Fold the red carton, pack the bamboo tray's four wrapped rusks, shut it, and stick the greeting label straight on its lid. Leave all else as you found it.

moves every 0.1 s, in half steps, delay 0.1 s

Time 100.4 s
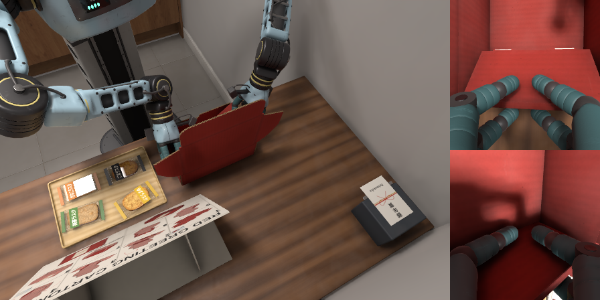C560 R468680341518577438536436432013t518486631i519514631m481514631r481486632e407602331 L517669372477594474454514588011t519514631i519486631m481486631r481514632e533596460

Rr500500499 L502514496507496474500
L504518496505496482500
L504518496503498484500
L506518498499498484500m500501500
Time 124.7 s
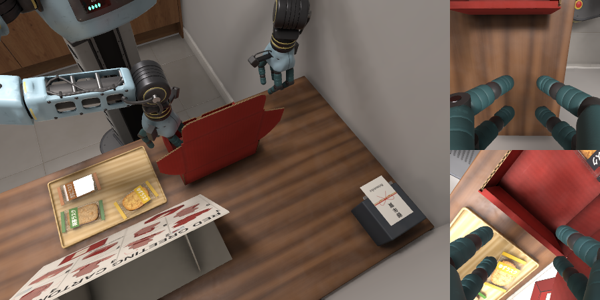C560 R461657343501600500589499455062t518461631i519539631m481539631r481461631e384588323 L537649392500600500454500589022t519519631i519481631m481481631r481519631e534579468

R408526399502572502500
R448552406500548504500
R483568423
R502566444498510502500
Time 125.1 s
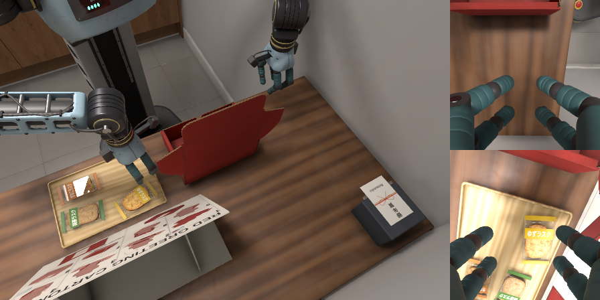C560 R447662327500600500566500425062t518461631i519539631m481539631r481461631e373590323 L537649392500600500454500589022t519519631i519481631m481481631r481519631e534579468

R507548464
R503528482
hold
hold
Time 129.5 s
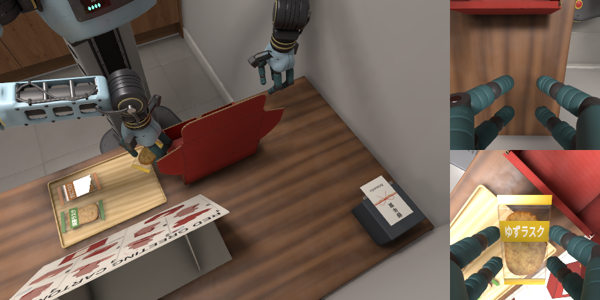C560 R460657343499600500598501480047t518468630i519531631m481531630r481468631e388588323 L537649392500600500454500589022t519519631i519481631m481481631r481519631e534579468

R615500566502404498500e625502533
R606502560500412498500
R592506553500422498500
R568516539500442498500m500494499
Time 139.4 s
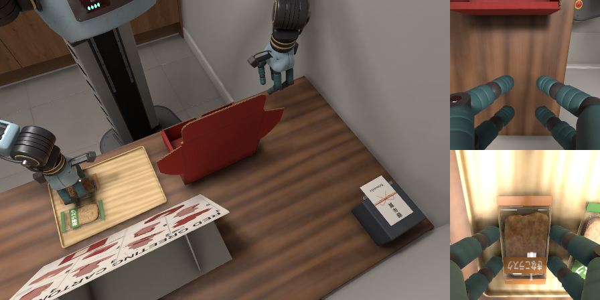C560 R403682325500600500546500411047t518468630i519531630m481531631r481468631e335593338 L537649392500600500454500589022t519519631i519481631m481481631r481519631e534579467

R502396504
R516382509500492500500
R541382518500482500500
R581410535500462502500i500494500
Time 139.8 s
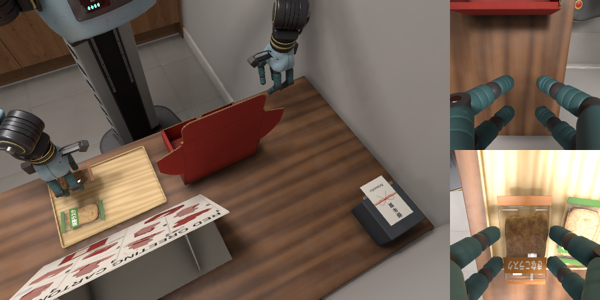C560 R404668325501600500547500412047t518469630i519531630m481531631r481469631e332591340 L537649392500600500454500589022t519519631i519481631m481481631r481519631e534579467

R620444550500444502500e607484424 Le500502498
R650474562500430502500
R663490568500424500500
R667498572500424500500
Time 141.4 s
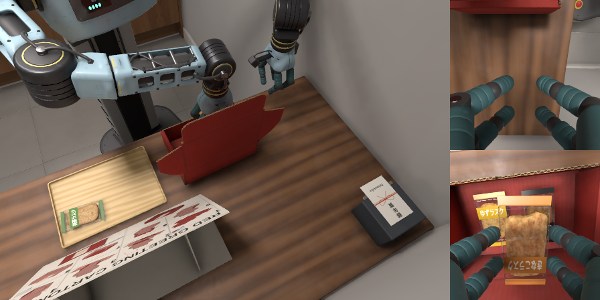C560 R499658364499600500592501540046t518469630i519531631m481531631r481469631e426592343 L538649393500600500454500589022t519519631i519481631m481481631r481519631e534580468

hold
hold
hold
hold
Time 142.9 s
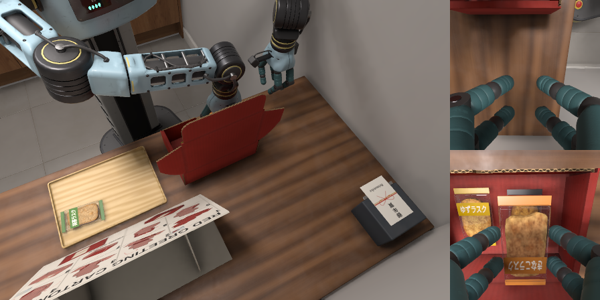C560 R503661366500600500588500547046t518469630i519531631m481531631r481469630e429594346 L537649392500600500454500589022t519519631i519481631m481481631r481519631e534580468

R496550500e506520510
R496574500
R496588500r500506499
R496584500
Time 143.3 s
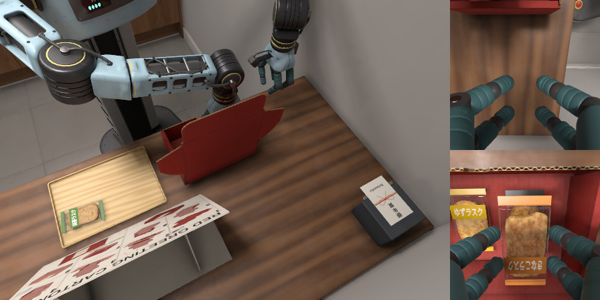C560 R503668366500600500588500547046t518469631i519531631m481531631r481469630e430597347 L537649392500600500454500589022t519519631i519481631m481481631r481519631e534580468

R496570500
R496542500
R496520502
Ri500494499
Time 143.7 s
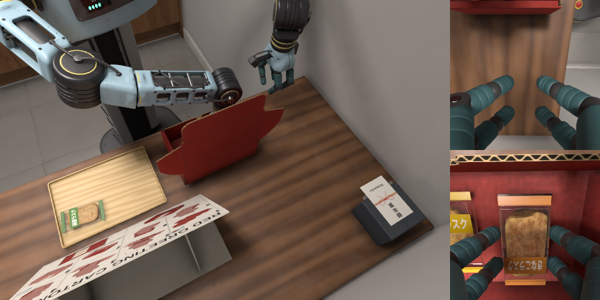C560 R503680365500600500588500547046t518469631i519531631m481531631r481469630e431603350 L537649392500600500454500589022t519519631i519481631m481481631r481519631e534580468

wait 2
Ri500496499m500496499r500505499
Rt500501500i500498500m500499500r500502500
Rt500499500i500501500m500501500r500499500
Rt500497500i500503500m500503500r500497500
Rt500495500i500505500m500505500r500495500
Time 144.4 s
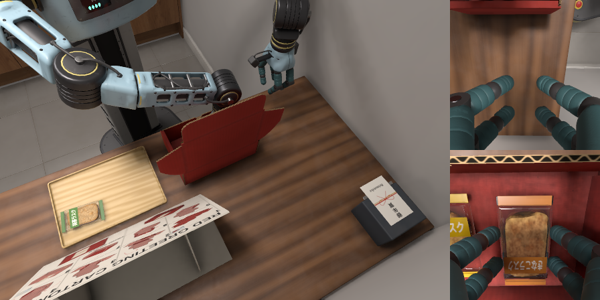C560 R503681366500600500588500547049t518468631i519533631m481532631r481468631e431604350 L537649392500600500454500589022t519519631i519481631m481481631r481519631e534580468

Rt500493500i500507500m500507500r500493500
Rt500495500i500505500m500505500
Rr500497500
hold
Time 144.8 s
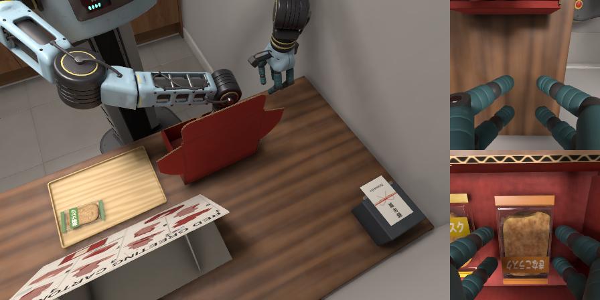C560 R503681366500600500588500547061t518461631i519539631m481539631r481461630e431603350 L537649392500600500454500589022t519519631i519481631m481481631r481519631e534580468

hold
R498496500
R498478500
R498454500
R496420500
R492394498500502500500e491444476
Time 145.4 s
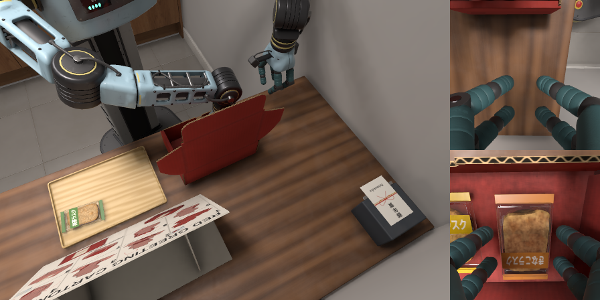C560 R503678366500600500588500547062t518461631i519539631m481539631r481461630e430602349 L537649392500600500454500589022t519519631i519481631m481481631r481519631e534580468

R467388485500516500500e472436457
R437400468500534500500
R398432448500556502500
R369464431502572502500
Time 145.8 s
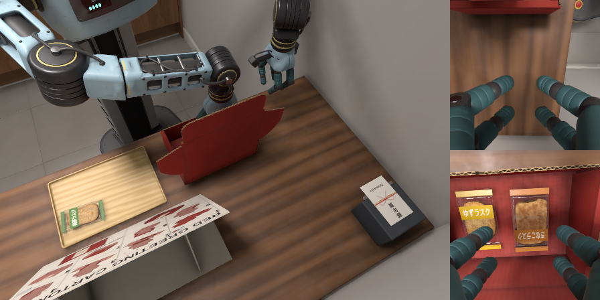C560 R497660363501600499593500537062t518461631i519539631m481539631r481461630e422591339 L537649393500600500454500589022t519519631i519481631m481481631r481519631e534580468

R353488423502582502500e365482415
R345496420502588502500
R343500420500590502500
R345500418500590502500
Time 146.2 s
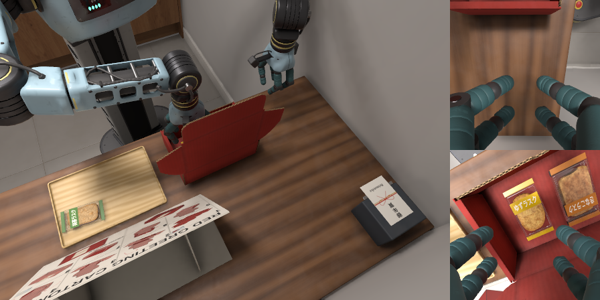C560 R475657350501600500600499493062t518461631i519539631m481539631r481461630e399588326 L537649392500600500454500589022t519519631i519481631m481481631r481519631e534580468

R347502414500590502500e341494476
R348502408502590502500e340496490
R352502398502590502500e342500504
R358504389502590502500e354504515
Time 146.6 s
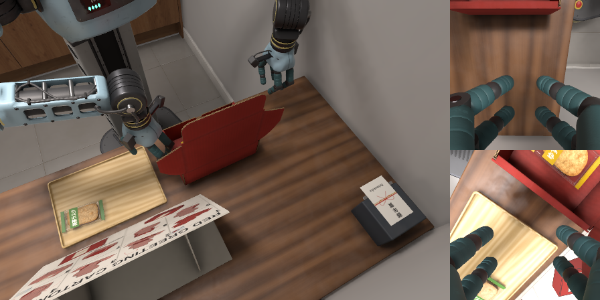C560 R453657338501600500587499451062t518461631i519539631m481539631r481461630e379588323 L537649392500600500454500589022t519519631i519481631m481481631r481519631e534580468

R361508381500588504500e369504527
R367518379500584504500e389506532
R380538396500568502500
R397558418500548502500
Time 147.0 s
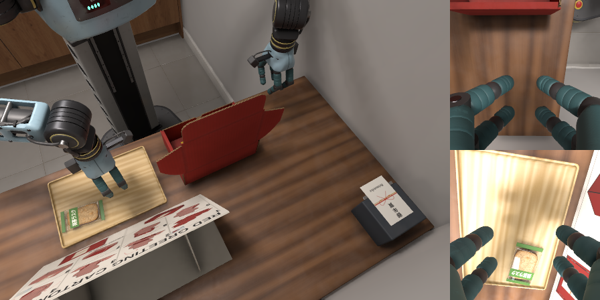C560 R431658319501600500554500416062t518461631i519539631m481539631r481461630e356588326 L537649392500600500454500589022t519519631i519481631m481481631r481519631e534579468

R420566447498528502500
R443558470
R467538487
R484520497
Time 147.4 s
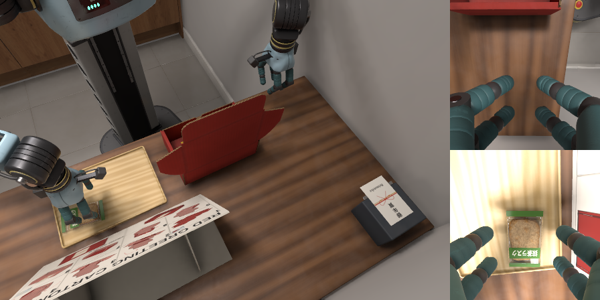C560 R417668308500600501534500406062t518461631i519539631m481539631r481461630e347591330 L537649392500600500454500589022t519519631i519481631m481481631r481519631e534579468

hold
hold
hold
hold
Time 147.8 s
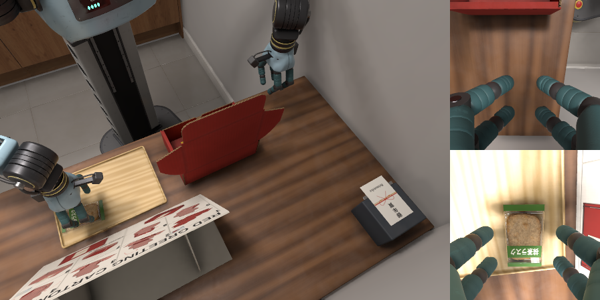C560 R415670307500600500534500406062t518461631i519539631m481539631r481461630e346591331 L537649392500600500454500589022t519519631i519481631m481481631r481519631e534579468

R500498502
hold
R502498504
R502498504
hold
hold
R500498502
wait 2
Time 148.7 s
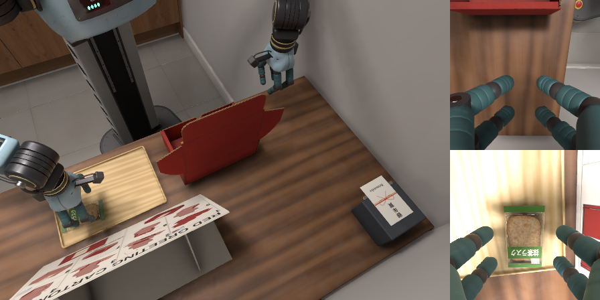C560 R416670308500600500534500406062t518461631i519539631m481539631r481461630e346591331 L537649392500600500454500589022t519519631i519481631m481481631r481519631e534579468

R486514499
R474532495
R468550493
R472558493
R482556497
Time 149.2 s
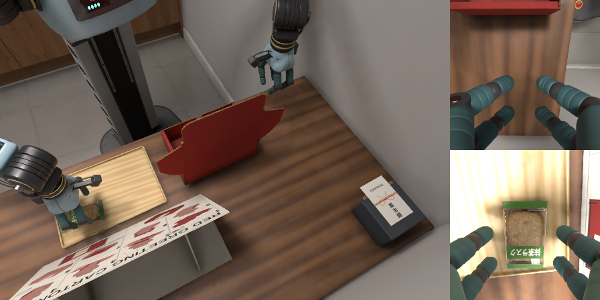C560 R412675307500600500534500406062t518461631i519539631m481539631r481461630e345593331 L537649392500600500454500589022t519519631i519481631m481481631r481519631e534579468

R492548498
R498532500
hold
hold
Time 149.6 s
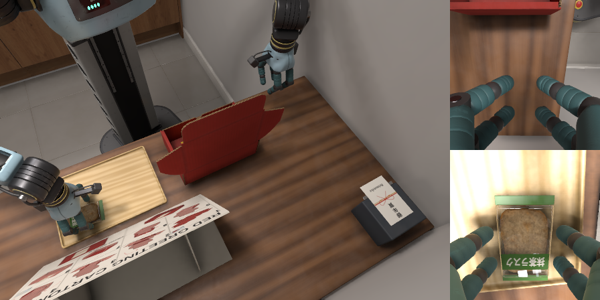C560 R411683306500600500534500406062t518461631i519539631m481539631r481461630e346594331 L537649392500600500454500589022t519519631i519481631m481481631r481519631e534579468

hold
hold
Rt500511500i500489500m500489500r500506500
hold
Rt500505500i500495500m500495500
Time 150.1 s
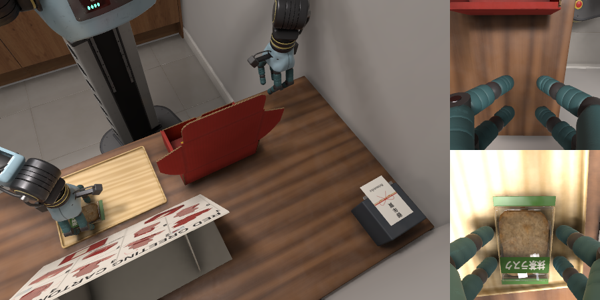C560 R411683306500600500534500406058t518463631i519537631m481537631r481462631e346594331 L537649392500600500454500589022t519519631i519481631m481481631r481519631e534579468

Rt500502500
Rt500505500i500492499m500492499r500508500
Rt500507499i500489498m500490498r500510499
hold
hold
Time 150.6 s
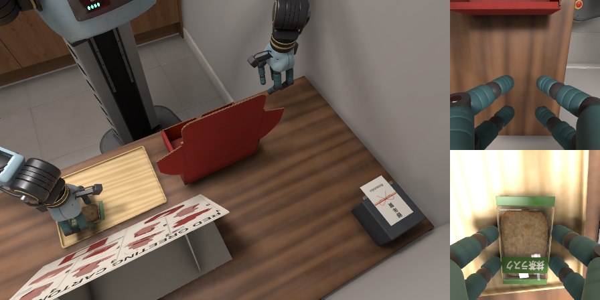C560 R411683306500600500534500406050t518467631i519533631m481533631r481467631e346594331 L537649392500600500454500589022t519519631i519481631m481481631r481519631e534579468

hold
Rm500492499
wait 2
R498478502
R498454502
R500420502
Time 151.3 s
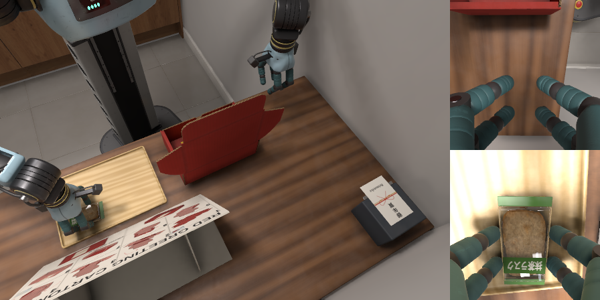C560 R411683306500600500534500406047t518469631i519531631m481531630r481468631e346594331 L537649392500600500454500589022t519519631i519481631m481481631r481519631e534579468

R502396504
R515382513500490500500
R531384529502478500500
R564414556502454500500e533478481 Le500502498
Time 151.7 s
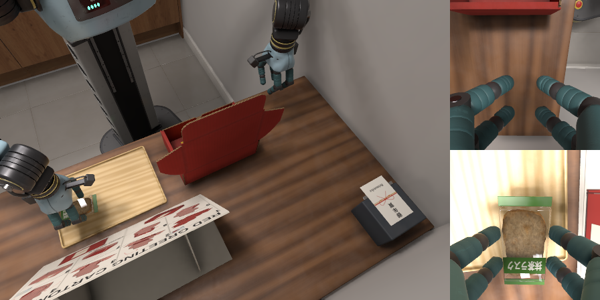C560 R412666307500600499536499407046t518469631i519531631m481530630r481468631e342591333 L537649392500600500454500589022t519519631i519481631m481481631r481519631e534579468

R595450580500432502500
R618480600500416502500
R626496607500410500500
R632502607500406500500e631498459
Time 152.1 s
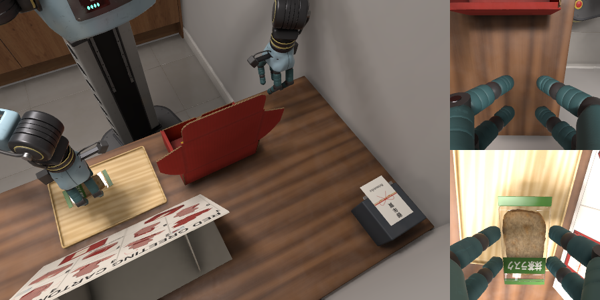C560 R427657319500600500567500426046t518469631i519531631m481530630r481468631e355588327 L537649392500600500454500589022t519519631i519481631m481481631r481519631e534580468

R636504607502404500500e645498467
R642504605502402500500e659498480
R646502601502402498500e666500496
R652498596502402498500e669502512
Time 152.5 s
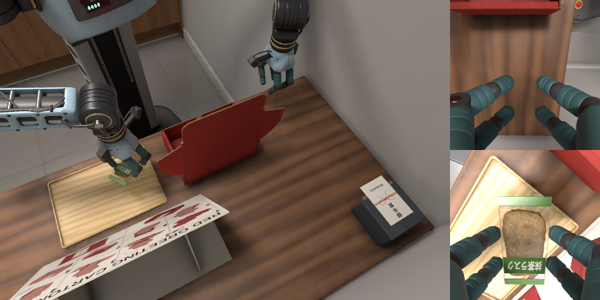C560 R449658336499600500596501471046t518469631i519531631m481530630r481468631e379588323 L537649392500600500454500589022t519519631i519481631m481481631r481519631e534580468

R654496592502402498500e665502528
R643496585502408498500 L498498502
R627500575500418496500
R594512554500438496500
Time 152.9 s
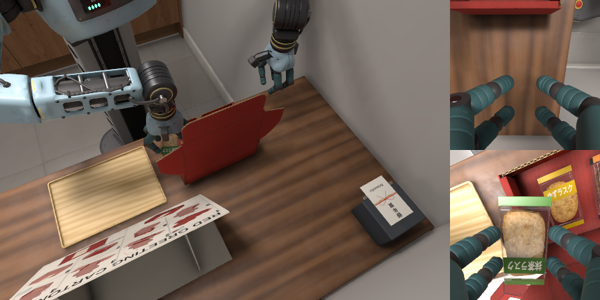C560 R471658348498600500598502519046t518469631i519531631m481530630r481468631e400588326 L537649392500600500454500589022t519519631i519481631m481481631r481519631e534580468

R561522536500458496500
R533522519
R512514508500490498500
hold
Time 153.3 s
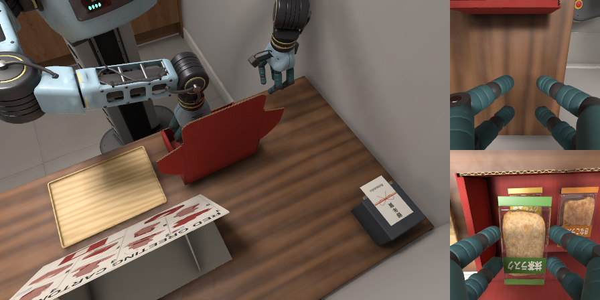C560 R484660356499600500589501546046t518469631i519531631m481530630r481468631e413591332 L537649393500600500454500589022t519519631i519481631m481481631r481519631e534580468

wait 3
R498498500
hold
R496498498
Ri500494500m500495500
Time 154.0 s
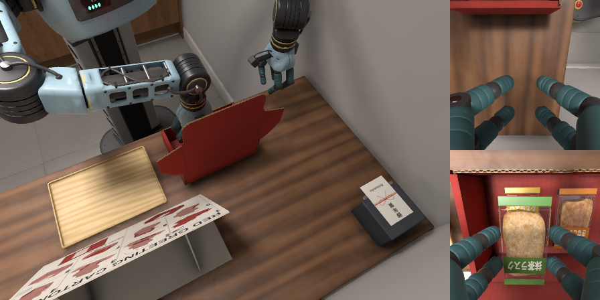C560 R484661356500600500588500547046t518469631i519531631m481530630r481468631e413591332 L537649392500600500454500589022t519519631i519481631m481481631r481519631e534580468

hold
hold
hold
R496524500
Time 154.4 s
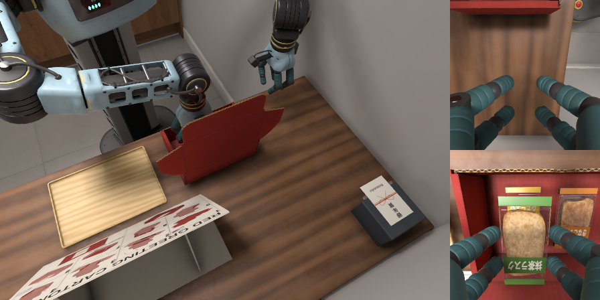C560 R484661356500600500588500547046t518469631i519531631m481531631r481468631e413591332 L537649392500600500454500589022t519519631i519481631m481481631r481519631e534580468

R496552500
R496578500
R498590500
R498584502e508536512
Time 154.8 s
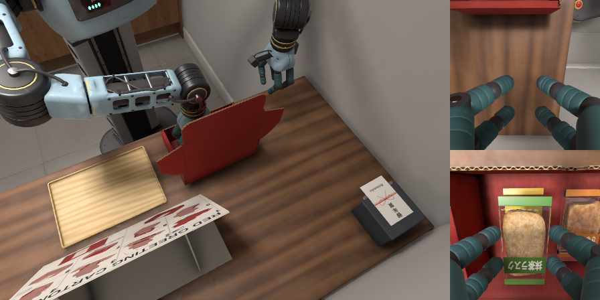C560 R484670356499600500588501547046t518469631i519531631m481531631r481468631e413595333 L537649392500600500454500589022t519519631i519481631m481481631r481519631e534580468

R496570502
R496544500
hold
hold
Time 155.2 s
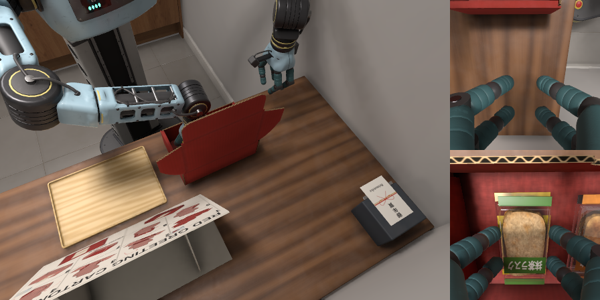C560 R484680356499600500588501547046t518469631i519531631m481531631r481468631e415600335 L537649392500600500454500589022t519519631i519481631m481481631r481519631e534580468

hold
hold
Rt500503499i500495499m500495499r500505499 Lt500505500i500494500m500494500r500506500
Rt500501500i500498500m500498500r500502500 Lt500506500
Rt500499500i500501500m500501500r500499500
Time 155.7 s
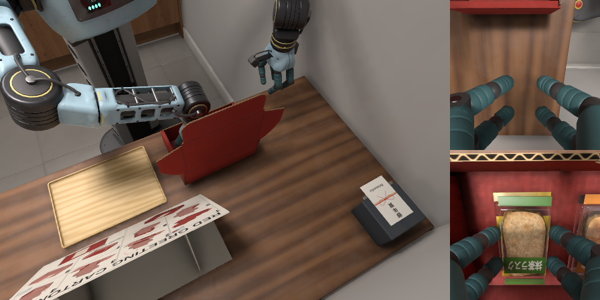C560 R484681356500600500588500547046t518469630i519531631m481531631r481468631e415601335 L537649392500600500454500589024t519520631i519480631m481480632r481520631e534580468

Rt500497500i500503500m500503500r500497500
Rt500495500i500505500m500505500r500495500
Rt500493500i500508500m500508500r500493500
Ri500506500m500506500r500495501
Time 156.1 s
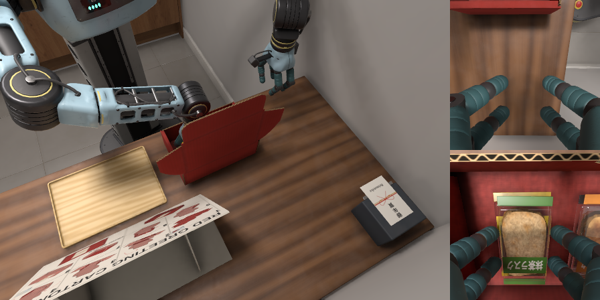C560 R484681356500600500588500547052t518466630i519534631m481533631r481466631e415601335 L537649392500600500454500589033t519525631i519475631m481475632r481525631e534580468

Ri500503500
Rt500500501m500501500r500499500
hold
R498496502 L496496500
R498478502 L492490500
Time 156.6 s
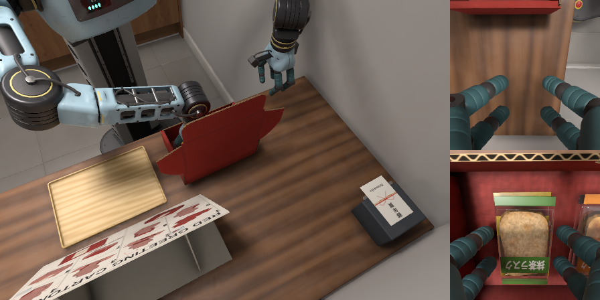C560 R484681356500600500588500547062t518461631i519539631m481539631r481461631e415601335 L537649392500600500454500589034t519525631i519475631m481475632r481525631e534580468

R498454502 L486480501
R498422500 L476468501
R492396498502504498500 L468458501
R474386491512520496500e455452470 L460448502
